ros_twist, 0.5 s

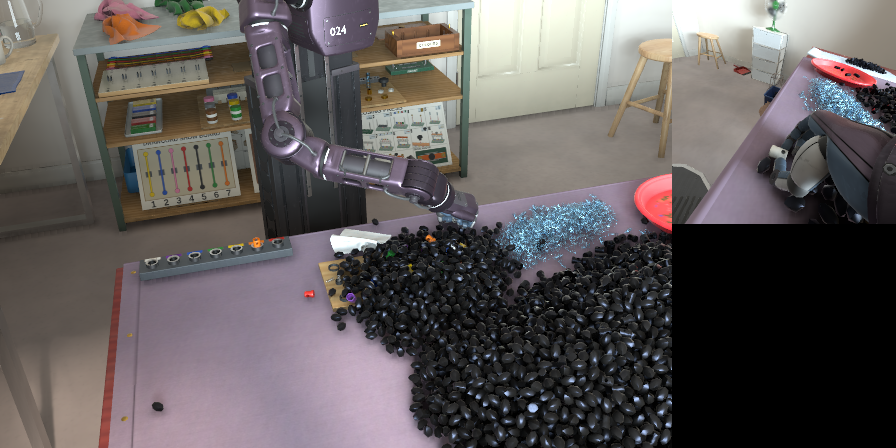R 407 51 0, -42 18 -89, 39 92 0, 4, tips 14 27 91, 15 50 92, 5 37 62, -9 34 56, -18 32 50. Base. Camera 1402 -781 733, -76 42 -49, 52 85 -7

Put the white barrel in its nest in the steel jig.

twist: {linear: {x: 0.000, y: 0.000, z: 0.000}, angular: {x: 0.00, y: 0.00, z: 0.00}}
gripper: {position: 0.000}
thumb: {thumb_x: 0.002, thumb_y: 0.006, thumb_z: -0.002}
index: {index_x: 0.001, index_y: -0.005, index_z: -0.003}
middle: {middle_x: 0.000, middle_y: 0.000, middle_z: -0.006}
ring: {ring_x: 0.001, ring_y: 0.000, ring_z: -0.007}
little: {little_x: 0.001, little_y: 0.002, little_z: -0.007}
cmd_vel: {linear: {x: 0.000, y: 0.000}, angular: {z: 0.000}}
